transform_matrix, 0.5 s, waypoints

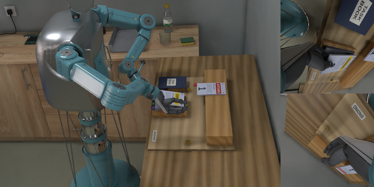R 528 -199 1028, 100 0 0, 0 0 -100, 17, tips 15 31 124, 21 63 125, 4 63 125. L 385 17 936, 87 -46 -16, 15 -7 99, 1, tips 16 -37 124, 22 -53 125, 5 -53 125. Base. Camera 599 -1634 2138, -15 80 -58, 99 11 -10
right matrix: 0.002 -0.004 1.000 0.528 -1.000 -0.002 0.002 -0.199 0.002 -1.000 -0.004 1.028; gripper: 0.017; thumb: 0.015 0.031 0.124; index: 0.021 0.063 0.125; middle: 0.004 0.063 0.125
left matrix: 0.462 0.147 0.875 0.385 0.887 -0.074 -0.456 0.017 -0.003 0.986 -0.164 0.936; gripper: 0.001; thumb: 0.016 -0.037 0.124; index: 0.022 -0.053 0.125; middle: 0.005 -0.053 0.125
base: 0.000 0.000 0.000

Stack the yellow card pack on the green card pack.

right matrix: 0.003 -0.004 1.000 0.528 -1.000 -0.002 0.003 -0.199 0.002 -1.000 -0.004 1.028; thumb: 0.015 0.031 0.125
left matrix: 0.460 0.234 0.857 0.377 0.888 -0.117 -0.445 0.017 -0.004 0.965 -0.261 0.932; gripper: 0.013; thumb: 0.015 -0.031 0.124; index: 0.022 -0.062 0.125; middle: 0.005 -0.062 0.125
